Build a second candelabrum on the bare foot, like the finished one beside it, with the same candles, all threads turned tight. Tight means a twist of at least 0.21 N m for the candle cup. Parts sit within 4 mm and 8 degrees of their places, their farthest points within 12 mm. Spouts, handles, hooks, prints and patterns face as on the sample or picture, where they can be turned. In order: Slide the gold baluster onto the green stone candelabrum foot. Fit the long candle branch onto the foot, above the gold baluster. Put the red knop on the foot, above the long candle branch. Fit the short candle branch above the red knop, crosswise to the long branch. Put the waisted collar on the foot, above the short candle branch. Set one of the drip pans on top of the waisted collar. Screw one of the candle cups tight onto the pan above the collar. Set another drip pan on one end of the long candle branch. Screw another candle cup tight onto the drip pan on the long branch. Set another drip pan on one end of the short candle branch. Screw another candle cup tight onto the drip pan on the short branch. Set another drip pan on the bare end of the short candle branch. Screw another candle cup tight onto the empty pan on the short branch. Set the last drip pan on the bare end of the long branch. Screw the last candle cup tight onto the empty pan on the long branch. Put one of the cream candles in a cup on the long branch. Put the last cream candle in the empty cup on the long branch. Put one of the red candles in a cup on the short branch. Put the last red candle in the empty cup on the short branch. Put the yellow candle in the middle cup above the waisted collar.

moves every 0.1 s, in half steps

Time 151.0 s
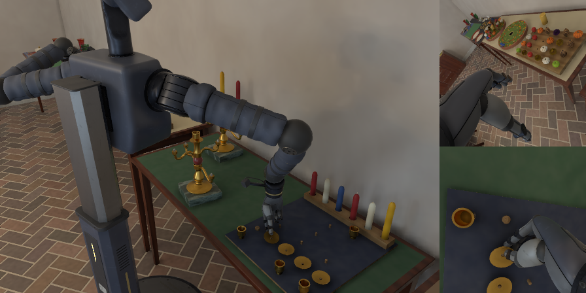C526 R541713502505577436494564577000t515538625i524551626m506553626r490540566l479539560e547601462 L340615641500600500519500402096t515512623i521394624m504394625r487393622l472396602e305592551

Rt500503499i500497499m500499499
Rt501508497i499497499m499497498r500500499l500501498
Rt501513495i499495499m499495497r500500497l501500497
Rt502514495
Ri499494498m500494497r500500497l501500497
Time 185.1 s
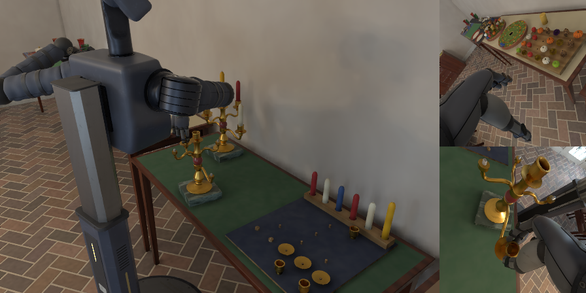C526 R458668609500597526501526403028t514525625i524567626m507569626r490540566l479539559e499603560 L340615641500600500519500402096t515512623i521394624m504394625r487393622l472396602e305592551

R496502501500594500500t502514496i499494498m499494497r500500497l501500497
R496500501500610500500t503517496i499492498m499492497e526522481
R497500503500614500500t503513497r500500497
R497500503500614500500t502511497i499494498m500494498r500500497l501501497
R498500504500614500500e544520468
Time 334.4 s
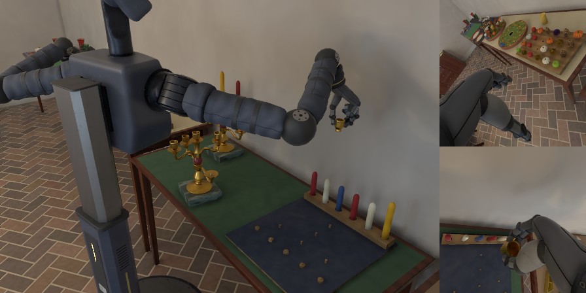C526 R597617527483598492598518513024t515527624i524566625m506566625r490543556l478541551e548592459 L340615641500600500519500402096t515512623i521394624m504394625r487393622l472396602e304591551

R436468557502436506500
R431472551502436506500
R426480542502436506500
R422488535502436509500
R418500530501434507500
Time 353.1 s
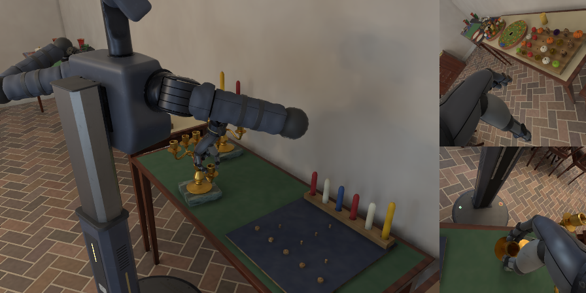C526 R487668540525597498403526504026t516526624i524566626m507568626r490541558l479540552e550602488 L340615641500600500519500402096t515512623i521394624m504394625r487393622l472396602e304591551

R505500509502618499500
R505500509502616499500
R506500508502606499500r500502499l500501499
R508500506503588497500
R507500505502552496500
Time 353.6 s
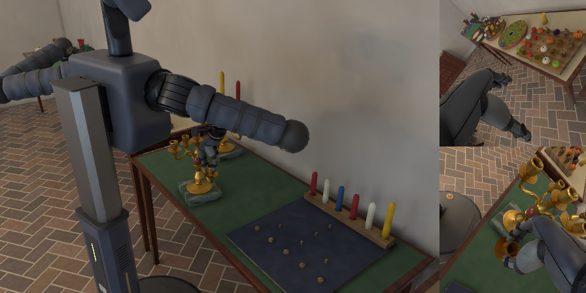C526 R487668541513597478446525580026t516526624i524566626m507567626r490543556l478542551e548606474 L339615641500600500519500402096t515512623i521394624m504394625r487393622l472396602e304591551

R505500503500520497500
hold
hold
R506500500502496499500t499510498i500496499m499494498
R506500500500492497500t500503499i500499499m500498499
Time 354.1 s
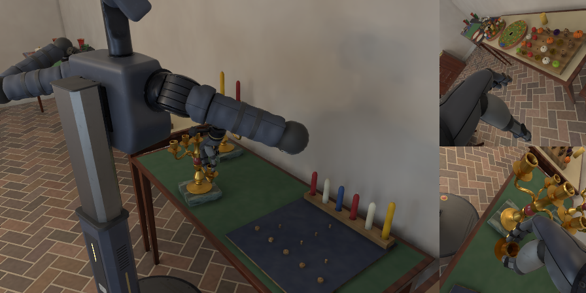C526 R487668541512597478448525582026t516526624i524566626m506567626r490543556l478542551e548606473 L340615641500600500519500402096t515512623i521394624m504394625r487393622l472396602e304591551

R504500502500486497500t500499500i500501500m500501500
R504500502500474497500t500498500i500502500m500502500
R503500500500436497500t499497500i500503500m500503500e511480525
R500500497500400500500
R499500496500384500500t499499500i499500500
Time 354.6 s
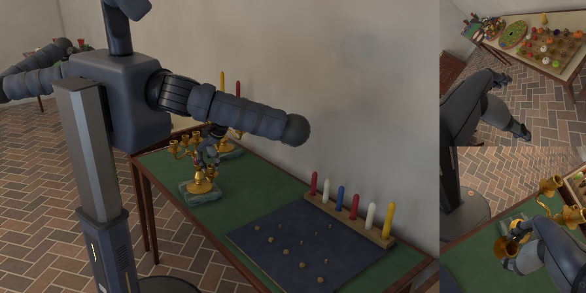C526 R488668541523597489413526542033t516522624i524570625m507571626r490543556l478542551e550603478 L340615641500600500519500402096t515512623i521394624m504394625r487393622l472396602e305591551

R499500496500380500500
R499500496500380500500t500501500
R500500494500382500500
R502500496500382500500e498490572
R505500496500382500500
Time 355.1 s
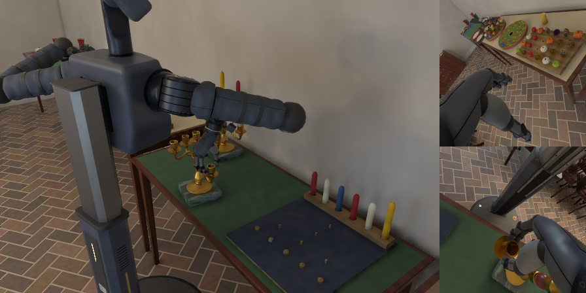C526 R488668541521597516424526441033t516523624i523570626m507571626r490543556l478542551e550600496 L340615641500600500519500402096t515512623i521394624m504394625r487393622l472396602e305591551

R506500498500382500500
R504500499500382500500i500498499
R504500499500382500500e488484563
R506500500500382500500
R504500502500382500500
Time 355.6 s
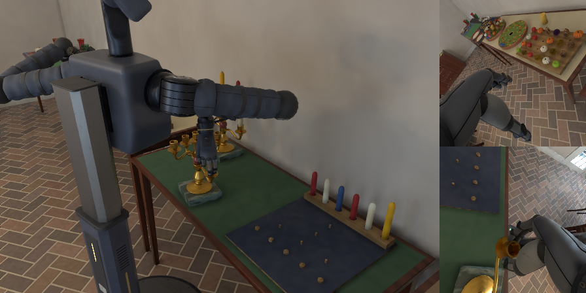C526 R488668541495597526518526405032t516523624i523569625m507571626r490543556l478542551e547597512 L340615641500600500519500402096t515512623i521394624m504394625r487393622l472396602e304591551

R503500503500384500500e489472546
R503500503500394500500
R501500502500410500500
R500500500500446500500i500500501
hold
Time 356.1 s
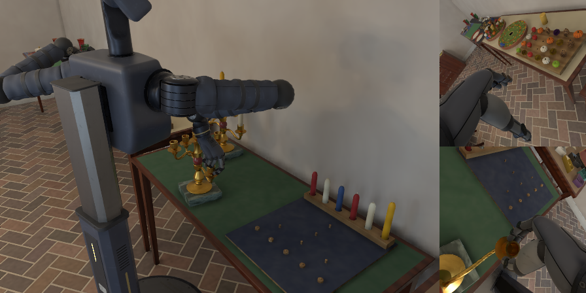C526 R488668541478596515579526444032t516523624i523569625m507571626r490543556l478542551e545591520 L340615641500600500519500402096t515512623i521394624m504394625r487393622l472396602e304591551

R500500500500498500500
hold
Rt499504500i500494499m500495499r500497510l501497509
R500500500500502500500t499505500i500493499m500494499
R500500500500506500500i500498500m500497500
R500500500500514500500t500502500i500498500
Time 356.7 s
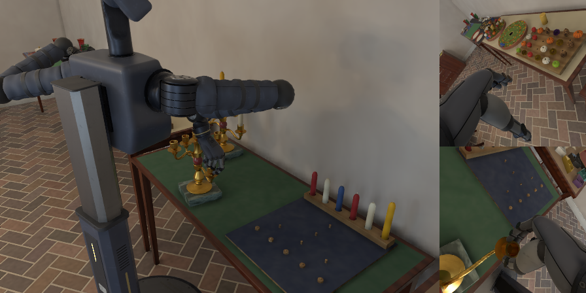C526 R488668541479597515578526443028t515525625i524567626m507569626r490540565l479539559e545591520 L340615641500600500519500402096t515512623i521394624m504394625r487393622l472396602e304591551

R500500500500526500500t501507499i499496499m499497499r500500499l500500499
R497500500500562500500t502513497i499493498m499494498r500500497l500500497
R496500498500598500500t502515496i499492498m499493497l501500497
R496500498500614500500t503515496i499490497m500491497r500500497l501501497
R494500500500618500500t502514496r500500497
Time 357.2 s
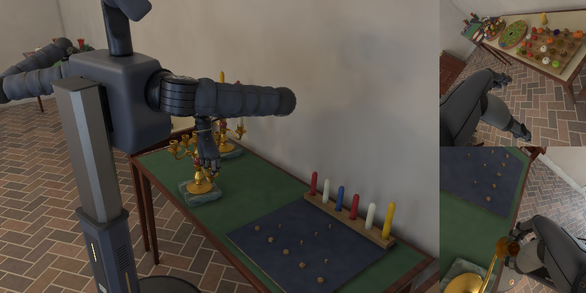C526 R488668541493597525526526407025t515527624i524567626m506569625r490540562l479539556e547596514 L340615641500600500519500402096t515512623i521394624m504394625r487393622l472396602e304591551

R494500500500618500500l501500498
R494500502500618500500r500500497l500500498
R495500504501618502500e511510438
R497500505503618500500r500501497l500500498
R497500505502618499500
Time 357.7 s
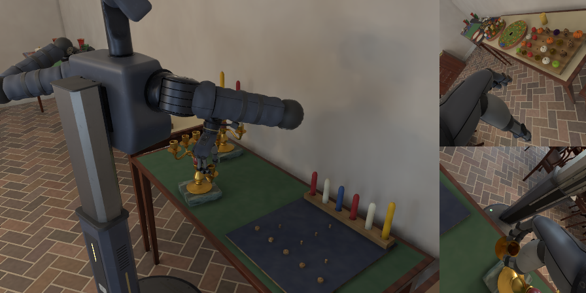C526 R488668540519597517428526435025t515527624i525567626m506568625r490540559l479540553e550600499 L340615641500600500519500402096t515512623i521394624m504394625r487393622l472396602e304591551

R498500507500618500500l500501498
R499500508502618499500
R501500507502618499500r500501499
R504500507502616499500e497502437
R504500507502616499500r500501499l500501499
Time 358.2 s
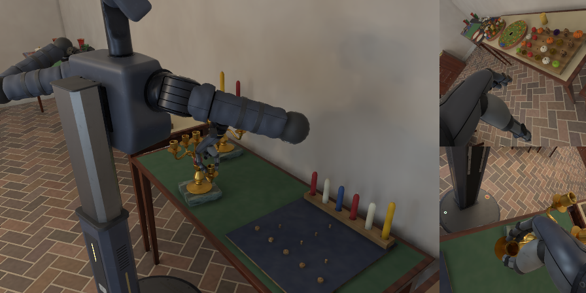C526 R488668540524597490410526534025t516527624i525566625m506568625r490541557l478541552e550603481 L340615641500600500519500402096t515512623i521394624m504394625r487393622l472396602e304591551

R505500506502606499500
R505500506502590499500
R504500505502554499500m500493498r499502499
R503500503502520499500
hold
